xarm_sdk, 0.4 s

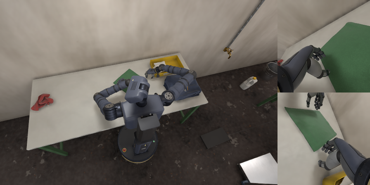R 505 -254 852, 1 1 -100, 51 86 2, 38, tips 14 20 124, 21 74 125, 4 74 125, -13 74 122, -28 76 109. L 474 51 858, 4 2 -100, -91 -41 -4, 49, tips 15 -15 124, 21 -79 125, 4 -79 125, -13 -79 122, -28 -82 109. Base. Camera -368 184 2170, 47 -18 -87, -28 -96 5
right.set_servo_cartesian([504.7, -254.4, 852.0, 179.0, 0.0, 149.4])
right.set_gripper_position(338)
right.move_thumb(14.5, 20.4, 123.9)
right.move_index(21.1, 73.7, 125.1)
right.move_middle(3.8, 73.6, 125.2)
right.move_ring(-12.7, 73.9, 121.8)
right.move_little(-27.6, 76.3, 109.4)
left.set_servo_cartesian([473.5, 50.8, 858.4, -177.6, 0.2, -66.1])
left.set_gripper_position(437)
left.move_thumb(14.6, -14.8, 124.3)
left.move_index(21.2, -78.8, 125.3)
left.move_middle(3.9, -79.5, 125.5)
left.move_ring(-12.9, -79.4, 121.9)
left.move_little(-27.8, -81.6, 109.0)
base.move(0.0, 0.0, 0.0)

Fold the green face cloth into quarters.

right.set_servo_cartesian([512.8, -242.1, 873.0, 179.0, 0.1, 148.4])
right.set_gripper_position(345)
right.move_thumb(15.5, 19.7, 123.9)
right.move_index(21.1, 73.8, 125.1)
right.move_middle(3.8, 73.3, 125.1)
right.move_ring(-12.7, 74.1, 121.8)
right.move_little(-27.5, 76.5, 109.3)
left.set_servo_cartesian([473.5, 50.9, 858.4, -177.6, 0.2, -66.1])
left.set_gripper_position(438)
left.move_thumb(14.7, -14.6, 124.3)
left.move_index(21.2, -79.0, 125.3)
left.move_middle(3.9, -79.1, 125.5)
left.move_ring(-12.9, -79.6, 121.9)
left.move_little(-27.0, -81.4, 109.0)
base.move(0.1, 0.0, 0.0)
